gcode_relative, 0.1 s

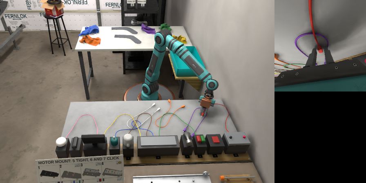R 606 411 17, 50 -21 -84, 39 92 0, 25. Camera 1807 1 1209, -76 -6 -65, -9 100 1

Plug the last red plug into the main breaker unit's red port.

G91 G1 X-0.5 Y0.3 Z0.4 A-0.1 B0.0 C0.5 S0.1
